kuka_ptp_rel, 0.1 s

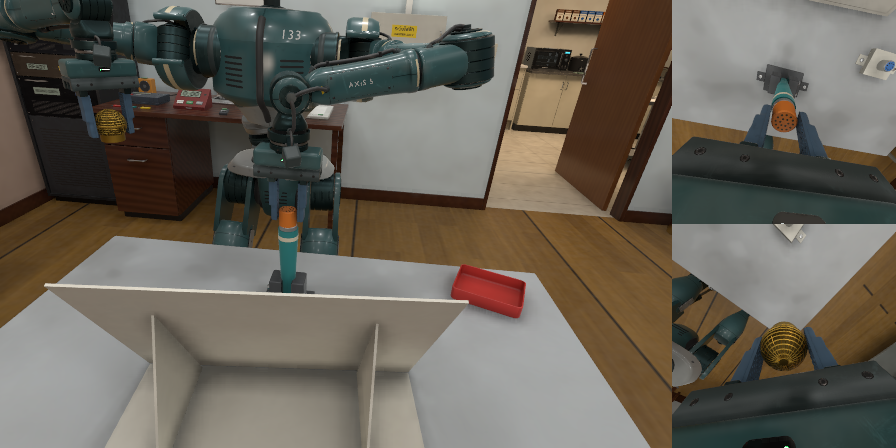R joints 110 67 -94 131 -75 95 -167, 328 -243 311, 1 1 -100, 79 -62 0, 53. L joints 98 35 -105 113 93 -78 77, 400 107 200, 0 -1 -100, 0 -100 1, 35. Torso joints 411. Base. Camera 1036 227 506, -89 -5 -45, -8 100 5

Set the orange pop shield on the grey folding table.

R: GRIP(43.9)
L: GRIP(25.1)
